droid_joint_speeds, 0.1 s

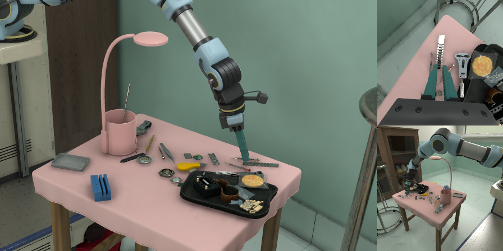R joints 55 69 -25 68 49 38 129, 466 -802 32, 21 -22 -95, -73 -68 -1, 12. Torso joints 444. Camera -632 -1684 825, 63 63 -45, 72 -69 4

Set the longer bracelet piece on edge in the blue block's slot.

[0.01, 0.00, 0.04, 0.07, 0.03, -0.07, -0.06, 0.85, 0.000]
